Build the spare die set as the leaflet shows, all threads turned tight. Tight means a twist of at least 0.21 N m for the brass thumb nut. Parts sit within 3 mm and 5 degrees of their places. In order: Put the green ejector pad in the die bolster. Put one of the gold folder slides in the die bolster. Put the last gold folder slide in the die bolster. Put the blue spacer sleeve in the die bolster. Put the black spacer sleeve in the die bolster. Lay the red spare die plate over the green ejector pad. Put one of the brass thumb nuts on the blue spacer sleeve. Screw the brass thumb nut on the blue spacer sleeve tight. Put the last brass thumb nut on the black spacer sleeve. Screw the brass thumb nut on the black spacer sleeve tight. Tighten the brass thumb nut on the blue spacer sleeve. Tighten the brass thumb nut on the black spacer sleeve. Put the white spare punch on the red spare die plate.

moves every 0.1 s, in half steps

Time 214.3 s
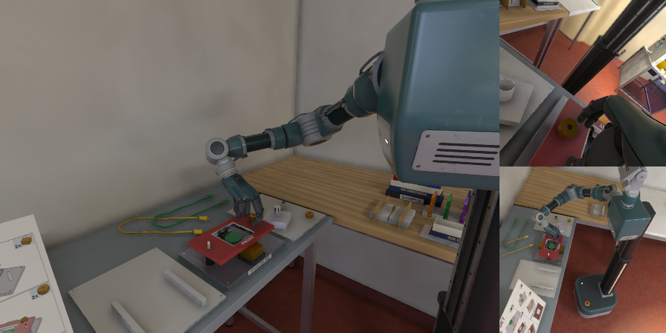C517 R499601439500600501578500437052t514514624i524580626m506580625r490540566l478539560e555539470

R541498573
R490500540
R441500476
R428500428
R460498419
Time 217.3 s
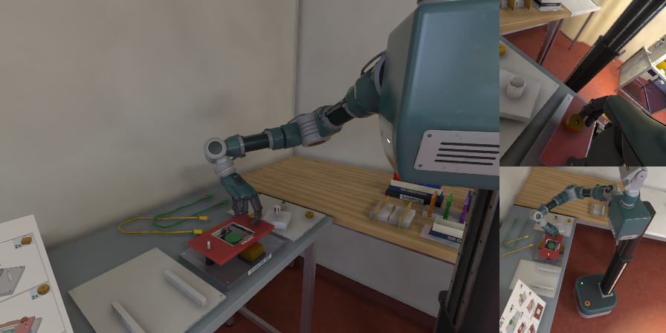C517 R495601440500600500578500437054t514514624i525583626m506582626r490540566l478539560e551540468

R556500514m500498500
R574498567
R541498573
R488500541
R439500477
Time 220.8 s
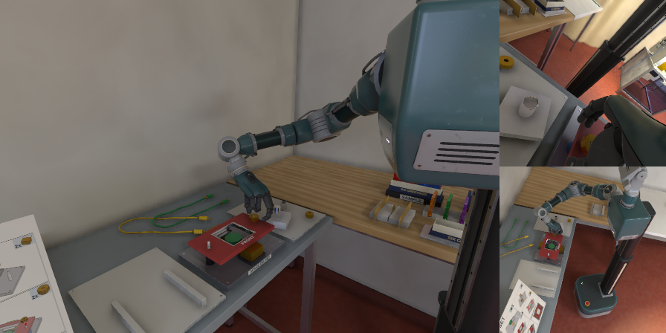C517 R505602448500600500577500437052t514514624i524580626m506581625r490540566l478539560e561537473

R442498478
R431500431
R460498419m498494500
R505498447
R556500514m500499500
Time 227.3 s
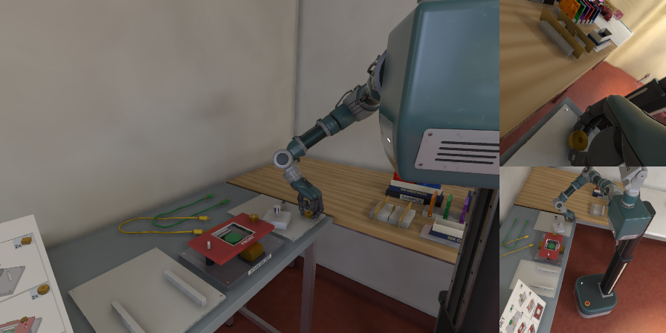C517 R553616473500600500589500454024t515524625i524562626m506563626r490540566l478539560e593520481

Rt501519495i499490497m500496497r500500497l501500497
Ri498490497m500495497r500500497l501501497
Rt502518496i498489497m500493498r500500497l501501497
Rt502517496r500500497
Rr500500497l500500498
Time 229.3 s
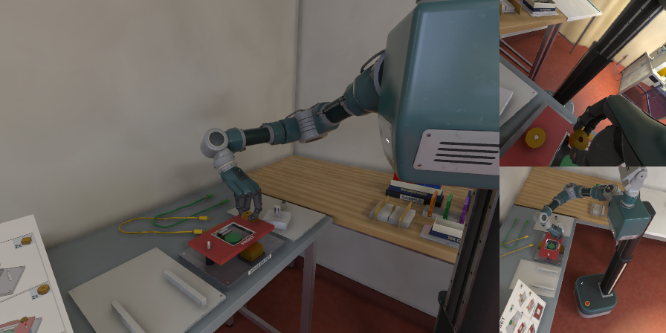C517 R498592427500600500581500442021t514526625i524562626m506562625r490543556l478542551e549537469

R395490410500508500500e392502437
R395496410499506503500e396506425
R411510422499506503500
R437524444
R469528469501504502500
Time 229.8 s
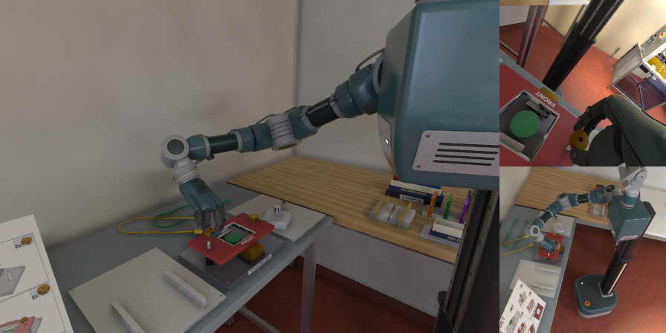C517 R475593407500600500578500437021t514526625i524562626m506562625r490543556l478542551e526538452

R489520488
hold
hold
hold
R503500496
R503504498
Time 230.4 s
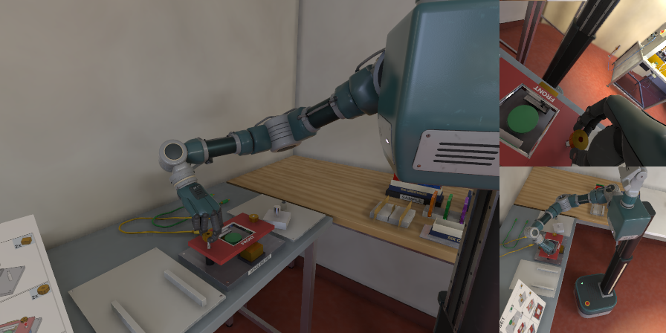C517 R473596406499600500577501437021t514526625i524562626m506562625r490543556l478542551e525539450

R503508498
R502510499
R501510497
R501510497
R503510496
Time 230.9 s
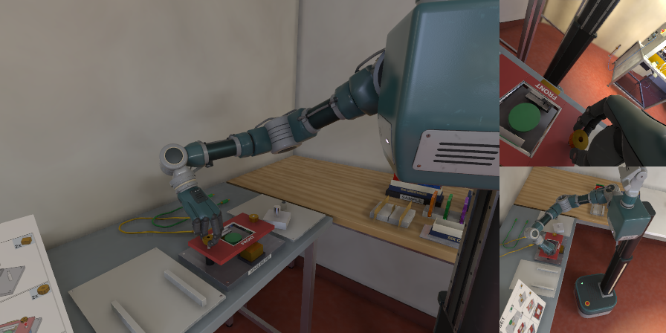C517 R473598406499600500577501437021t514526625i524562626m506562625r490543556l478542551e525540450

R503510498
R503508498
R502508499
R501508497
R501510497
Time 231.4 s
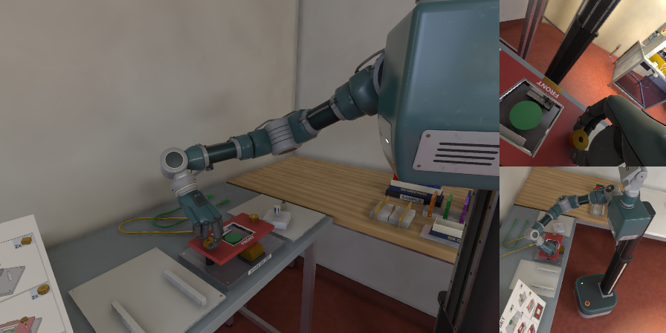C517 R473601406499600500577501437021t514526625i524561626m506562625r490543556l478542551e525541449

R503510496
R501498497
hold
hold
hold
hold
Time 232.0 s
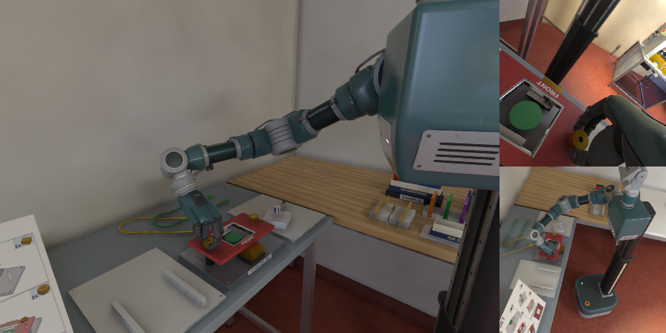C517 R473601406499600500577501437022t514526625i524562626m506562625r490543556l478542551e525541449

hold
R503500498t502516496i498491498m500494498
R503502498t500505499i500497499m500498499
R501500497t500499500i500501500m500501500
Rt500499500m500501500
R501498497t500499500i500502500m500502500
R505498502t500498500i500502500m500502500
R516498521t500495500i500508500m500507500r500499502l500499501
R525498541t501491499i499513499m500512500r500500504l501498503
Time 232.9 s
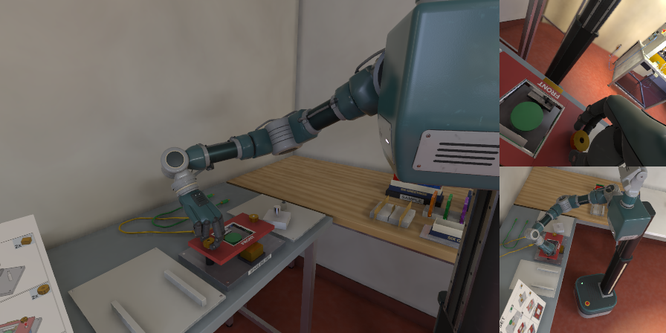C517 R474600408499600500577501437031t514521625i525567626m506567625r490542556l478542551e526541450

R507498546t501490500i499514499m500514500r500499503l501498506
R478498531t501494500m500509500r500499506l500500504
R442498478t500498500l500500502
R431498429r500499505l500500502
R460498417r500500502
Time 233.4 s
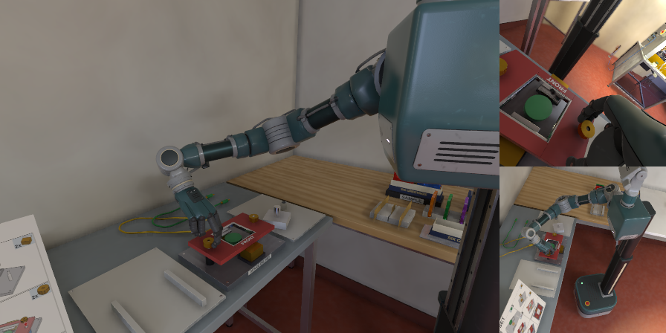C517 R468600409500600500578500437058t515513624i526585625m507586626r490541564l478540557e521540445

R506498449m499493499r500500502
R555500517i499497500m500499500l501500501e543506549
R573498569e564500574
R542500575e540492551
R491500542l500499501
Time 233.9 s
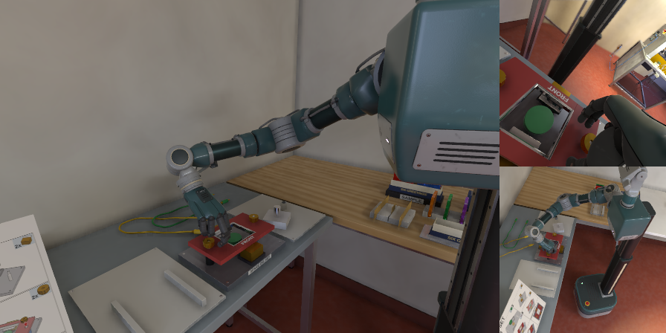C517 R476600413499600500577501437053t515513624i524580625m506580625r490541566l479540559e529541453

R442500475
R428500425
R460498417
R507498450m499494499
R555500517m500499500
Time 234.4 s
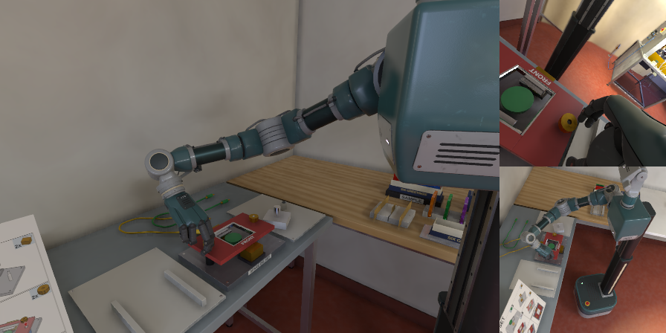C517 R467601402500600501578501437053t515513624i524581625m506581625r490540566l478539559e520541443

R573500569
R540498576
R489500543
R442500475
R430500424e427488426
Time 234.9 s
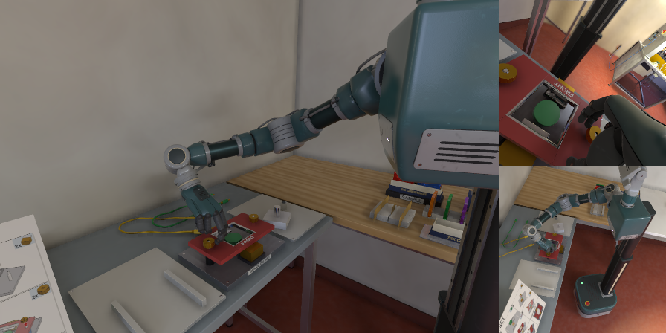C517 R471601414500600500577500436055t515513624i523580625m508584626r490540566l478539559e525541449

R460496417
R505496451m499494499
R555502517
R575500568
R541498573m500501500
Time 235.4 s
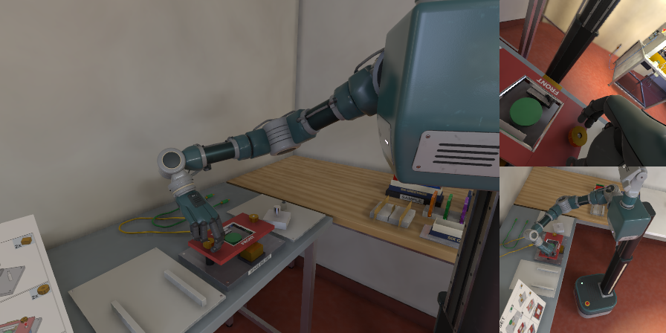C517 R474601409499600501577501437053t515513624i523580625m506580625r490540566l478539559e527541451

R489498543m500501500
R441500476
R428500425
R462498416m498496500
R507496450m499493500
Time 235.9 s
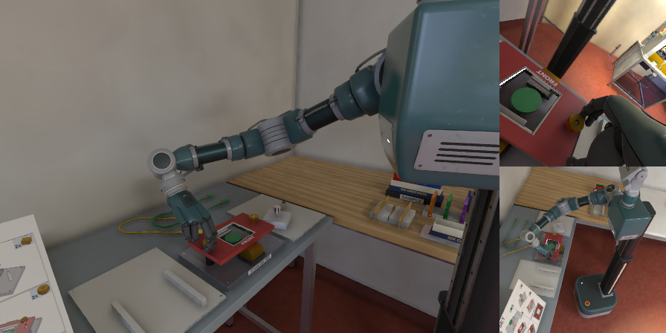C517 R466601406500600500578500437057t515513624i525586625m507583625r490540566l478539559e519540442

R555500517m500498500e543506549
R572498568
R542500575m500501500
R489500543
R442500475
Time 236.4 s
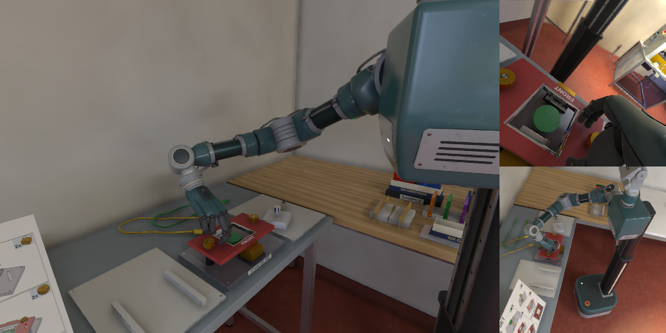C517 R474601415499600500577501436053t515513624i523580625m506580625r490540566l478539559e528540452

R428500425
R460498417
R507496450m499494499
R555500517
R573500569e565500576
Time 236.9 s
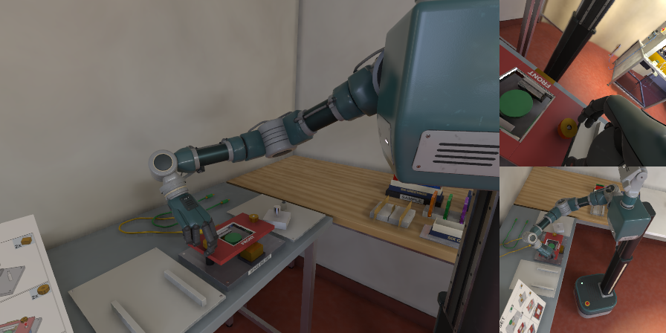C517 R470601404499600501578501437053t515513624i523581625m506580625r490540566l478539559e523542446

R542500575m500500501
R491498542m500501500
R442500475
R428500425
R460498417
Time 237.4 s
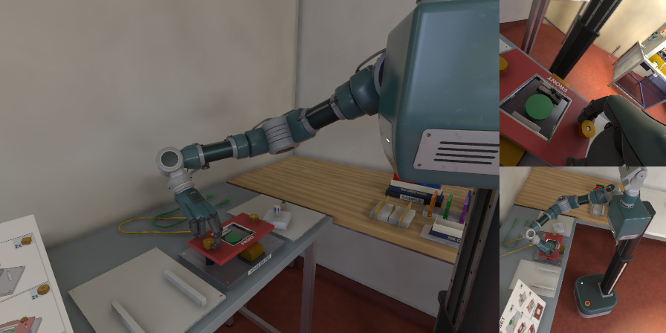C517 R470601412500600500577500437057t515513624i524581625m509588626r490540566l478539559e521540445

R506496449m499493500
R555500517m500498500
R573500569
R540500576
R489500543
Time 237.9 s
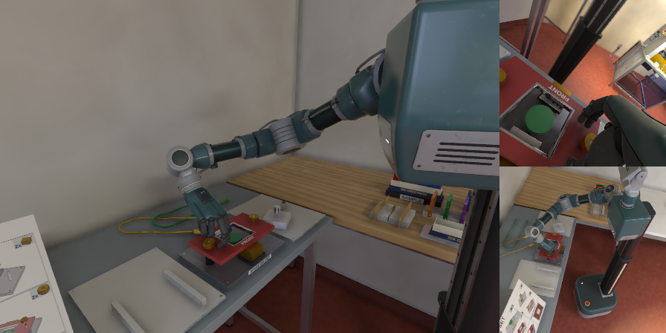C517 R475601412499600501577501437053t515513624i523580625m507580625r490540566l478539559e529542453

R442500475e444486453
R430500424
R460496417m498497500
R507496450m498494500
R555500517
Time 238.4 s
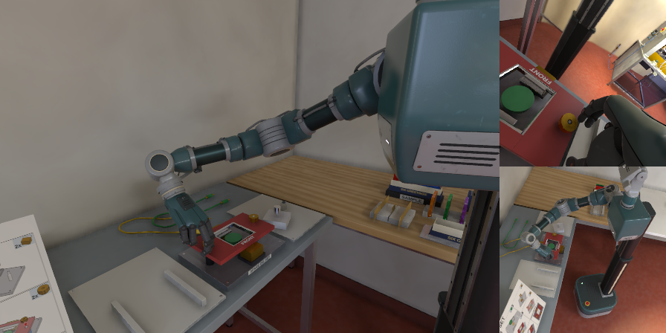C517 R467601402500600501578501437053t515513624i524581625m506580625r490540566l478539559e520541443

R573500569
R540500576m500501500
R489500543
R442500475
R430500424
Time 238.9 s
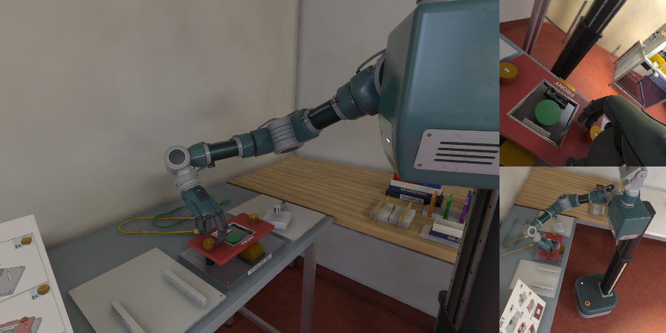C517 R471601414500600500577500436055t515513624i523580625m508584626r490540566l478539559e525541449

R462496416m499496499e452496447
R506496449m499493499
R555500517m500498500
R573500569
R540500576m500501500
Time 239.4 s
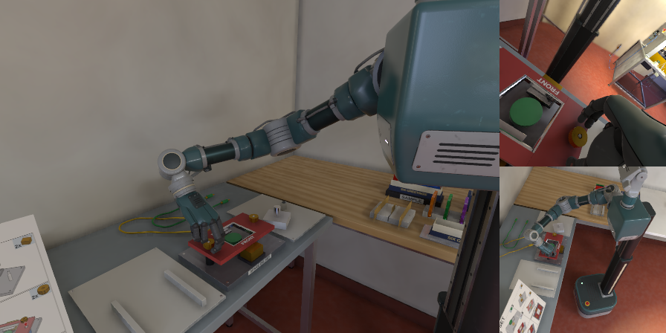C517 R472601406499600501577501437053t515513624i523580625m506580625r490540566l478539559e527542451

R488500541
R442500475
R428498425
R460496417
R504496445m499493500
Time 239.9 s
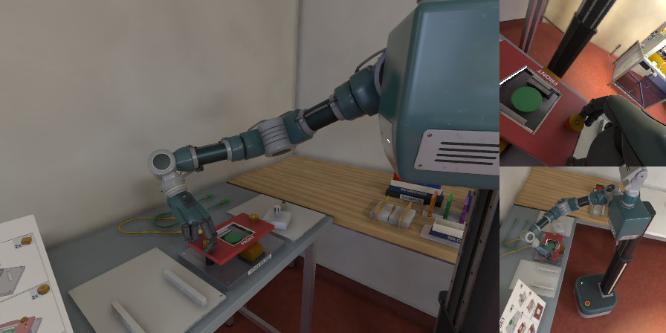C517 R466601406500600500578500437057t515513624i525586625m507583625r490540566l478539559e519541442

R541500495m500498500e526506531
R550500527
R533498527m500501500
hold
hold
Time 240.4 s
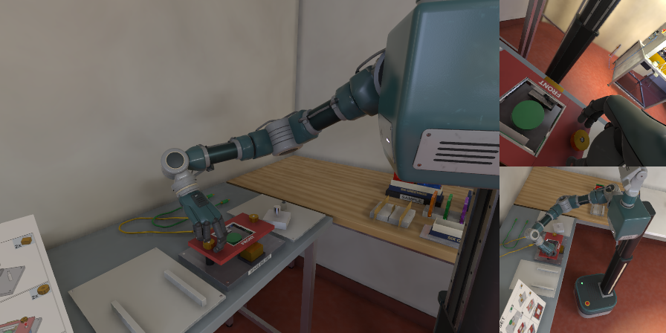C517 R473601407499600500577501437053t515513624i523580625m506580625r490540566l478539559e525542449

R499500494
hold
R510500510
R523500529
R518500540
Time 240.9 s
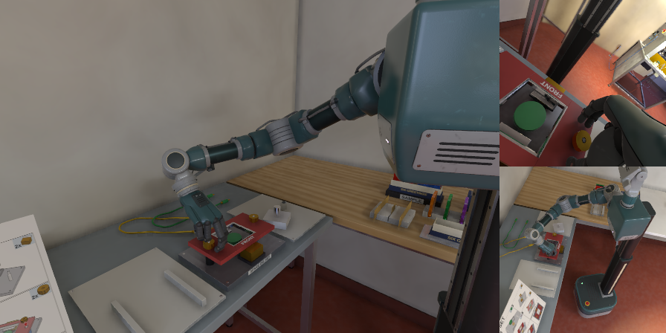C517 R474601409499600500577501437053t515513624i523580625m506580625r490540566l478539559e527542451

R492498539
R459498505
R431498449
R443500419
R482498427m498491499
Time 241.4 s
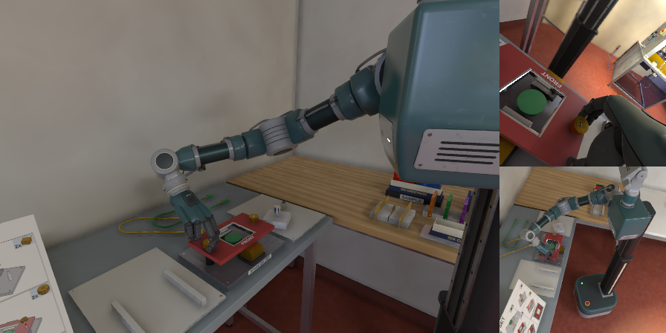C517 R466601406500600500578500437056t515513624i525585625m507583626r490540566l478539559e519540442

R533500481i499494500m500497500
R571498545i500499500e560506570
R562498578m500501500
R515498565
R464502509
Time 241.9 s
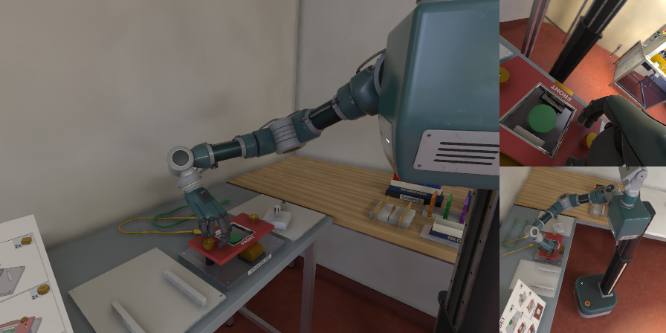C517 R475601414499600500577501436053t515513624i524580625m506580625r490540566l478539559e528541452

R429500446
R442500418m500499500
R483498429m498491499
R534498483i499494500m500497500
R572498547i500499500m500499500
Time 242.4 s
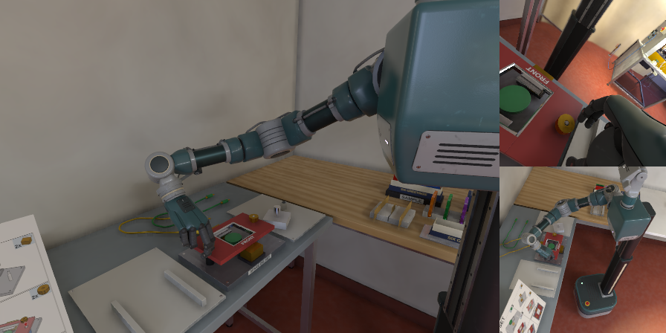C517 R468602402500600501578501437052t515513624i524580625m506580625r490540566l478539559e521542443

R561498576m500501500e553496567
R515500565
R462500510
R429500446
R444498417
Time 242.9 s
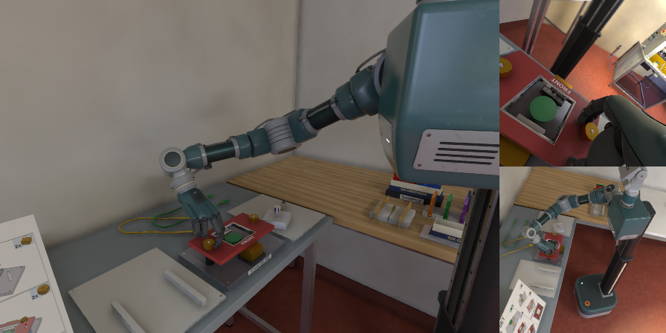C517 R469602411500600500577500437057t515513624i524582625m508588626r490540566l478539559e523541447

R482498427m498491499
R534498483i498494500m500497500
R572498547i499499500
R562498578m500501500
R514500563m500501500
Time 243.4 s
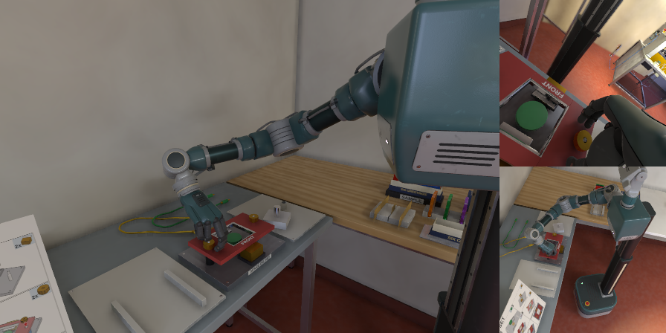C517 R475602411499600501577501437052t515513624i523580625m506580625r490540566l478539559e528542451

R461500508e466484476
R428500444e430484432
R443498419
R482496427m498491499
R534498483i499494500
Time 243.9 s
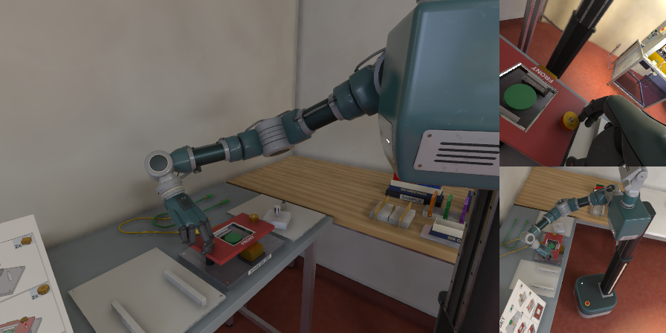C517 R465601402500600500578501437053t515513624i523581625m506581625r490540566l478539559e519540441

R572500547i500499500m500499500
R562498578
R515498565m500501500
R464500509
R429500446
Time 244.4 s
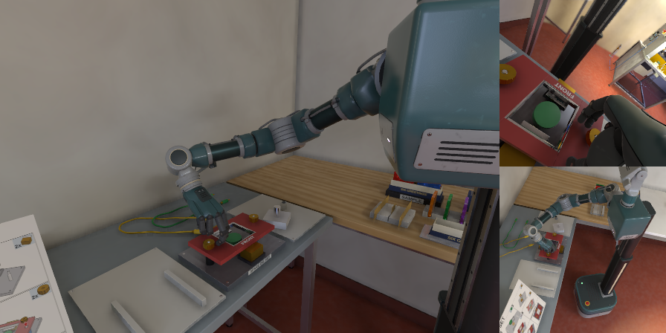C517 R472601414499600500577501436053t515513624i523580625m507581625r490540566l478539559e526541450

R444500417
R482496427m498491500
R525500470i499494500e514506513
R549500514i500499500m500499500
R543500531
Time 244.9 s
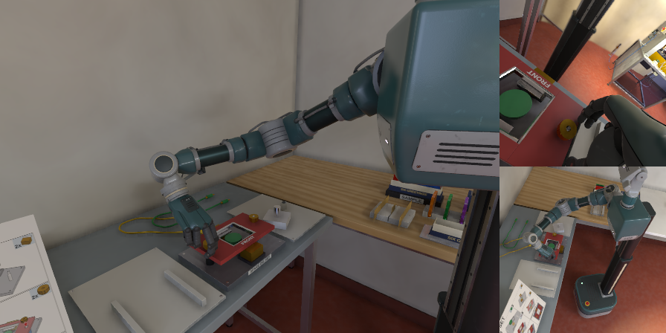C517 R470602403499600501577501437052t515513624i524580625m506580626r490540566l478539559e522542445

R523500517m500501500
hold
hold
hold
Rt500503500i500497500m500497500
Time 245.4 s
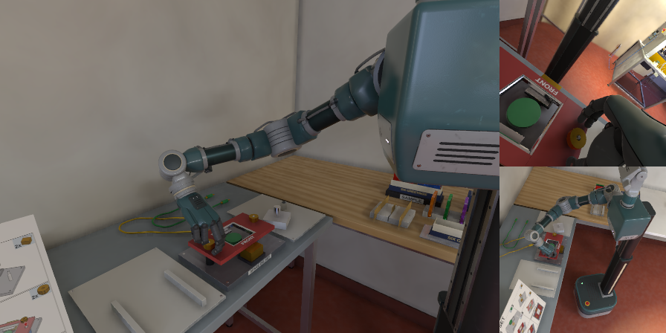C517 R472602405499600500577501437053t515513624i524580625m506580625r490540566l478539559e525542448

R503498501t500505500i500495500m500495500
Rt500505500i500495500m500495500
Rt500504500i500495500m500495500
Rt500504500i500495500m500495500
Rt500504500i500495500m500495500
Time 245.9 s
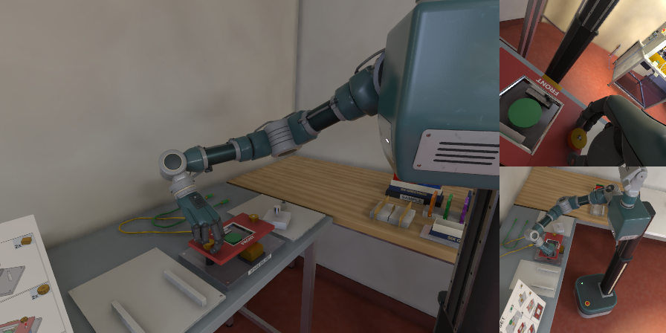C517 R472602406499600500577501437039t515519624i524573625m506573625r490540566l478539559e525542448

Rt500504500i500495500m500495500
Rt500504500i500495500m500495500
Rt500504500i500495500m500495500
Rt500504500i500495500m500495500
Rt500505500i500494500m500495500
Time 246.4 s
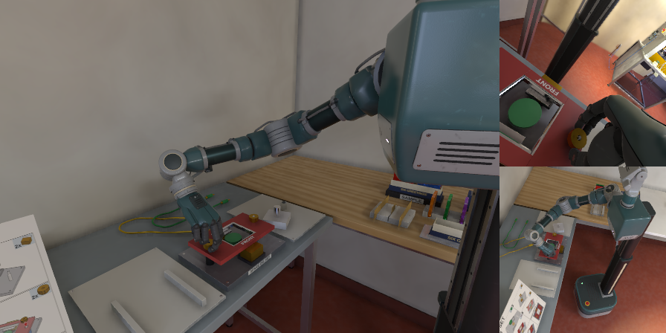C517 R472602406499600500577501437026t515525625i524566626m506565626r490540566l478539559e525542448

Rt500500499i500499500m500494500
Rt500499500m500497500
Rt501514497i499492498m500495498r500500499l501500499
Rt502524493i498487496m499491495r500500497l501500497
Rt502525493i498486496m499490495
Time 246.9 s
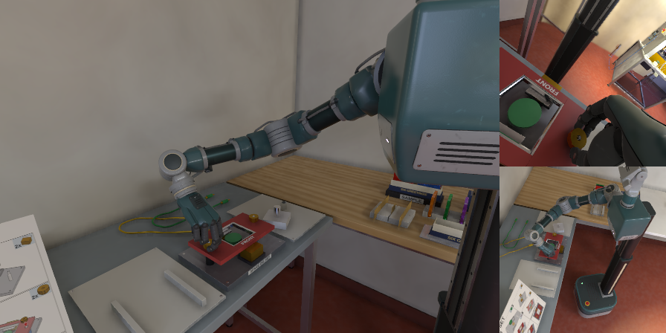C517 R472602406499600500577501437021t515527624i524564626m506561625r490540564l479539557e525542448

R503500498500502500500r500500497l501500497
R503498498500512500500i498485495r500500497
R503500498500524500500l501501498
R503500498500530500500t504527491i497484495m500490496r500500497l500500498
R503500498500530500500t505525492i497486495m500491496l500500498
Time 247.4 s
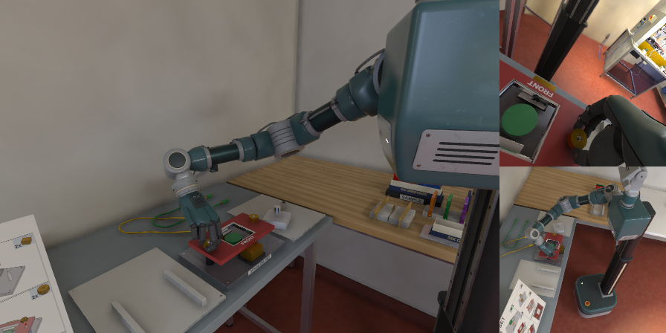C517 R473602406500600500566500425020t511527624i525563626m506560625r490540560l479539554e527543450

R503500498500532500500t507527491i496485495m500490495r500501497l500500498
R503500498500532500500t509530489i496484494m500488494r500501497l500501498
R503498498500532500500t511533487i496483493m500486493
R503498498500532500500t512533487r500501498l500501499
R503500498500534500500t513533487l500501499
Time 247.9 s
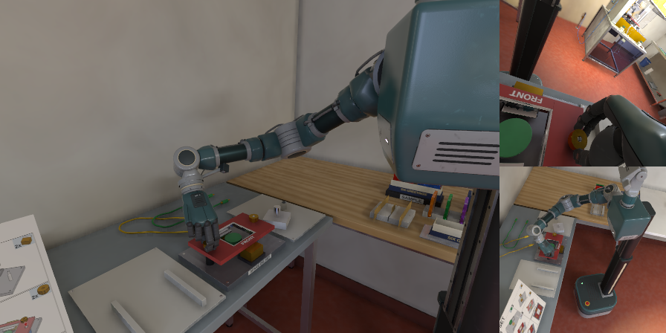C517 R473602406500600500547500412019t509527624i524562625m507561625r490541557l478540552e533545454

R503498498500534500500i497483494r500501499
R503498498500532500500e524500519
R505500497500530500500t515533487r499501499l500501500
R505498497500524500500
R505498497500518500500t517533486m498485493
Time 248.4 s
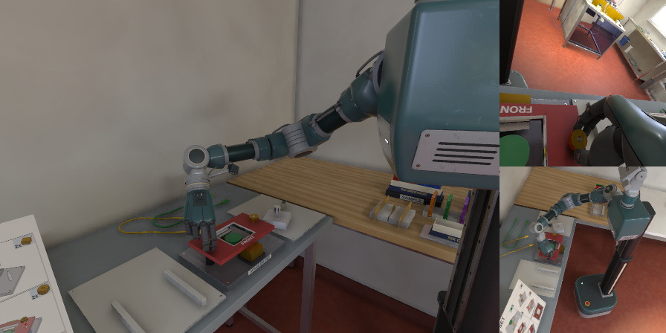C517 R473602406500600500522500402019t508527624i525561625m507561625r490543556l478542551e539546457

R505500497500514500500
R505500497500512500500t519534486i496483493
R505498497502512499500
R505498497502512499500
R505498497500512500500t520534486
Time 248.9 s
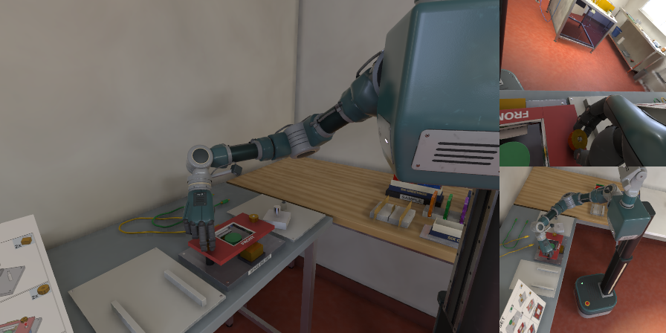C517 R472602406500600500513500401019t508528624i525562625m506561625r490543556l478542551e541546459

R507498496500512500500
R507500496500512500500t521534485i496482493
R507500496500512500500
R507498496500512500500
R503498496500498500500
